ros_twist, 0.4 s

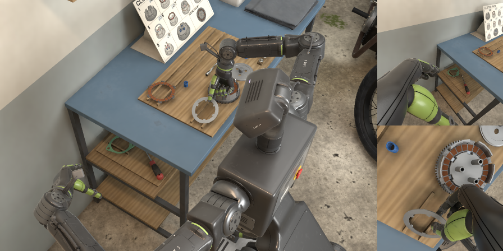R 386 -334 75, 0 74 -67, 0 -67 -74, 2, tips 15 34 124, 16 59 125, 6 44 75, -10 40 66, -21 39 59. L 424 305 283, -21 -61 -77, -94 33 -1, 96, tips 15 12 123, 21 -106 124, 4 -106 125, -13 -107 122, -28 -104 102. Base. Camera -203 755 1434, 34 -53 -78, -84 -55 1

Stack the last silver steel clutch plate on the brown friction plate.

right_twist: {linear: {x: 0.001, y: -0.009, z: -0.003}, angular: {x: 0.13, y: 0.00, z: 0.00}}
right_gripper: {position: 0.000}
right_thumb: {thumb_x: 0.000, thumb_y: 0.011, thumb_z: 0.000}
right_index: {index_x: 0.003, index_y: -0.014, index_z: 0.000}
right_middle: {middle_x: 0.000, middle_y: 0.000, middle_z: 0.000}
right_ring: {ring_x: 0.000, ring_y: 0.000, ring_z: 0.000}
right_little: {little_x: 0.000, little_y: 0.000, little_z: 0.000}
left_twist: {linear: {x: 0.000, y: -0.001, z: 0.000}, angular: {x: 0.00, y: 0.00, z: 0.00}}
left_gripper: {position: 0.096}
left_thumb: {thumb_x: 0.000, thumb_y: 0.000, thumb_z: 0.000}
left_index: {index_x: 0.000, index_y: 0.000, index_z: 0.000}
left_middle: {middle_x: 0.000, middle_y: 0.000, middle_z: 0.000}
left_ring: {ring_x: 0.000, ring_y: 0.000, ring_z: 0.000}
left_little: {little_x: 0.000, little_y: 0.000, little_z: 0.000}
cmd_vel: {linear: {x: 0.000, y: 0.000}, angular: {z: 0.000}}
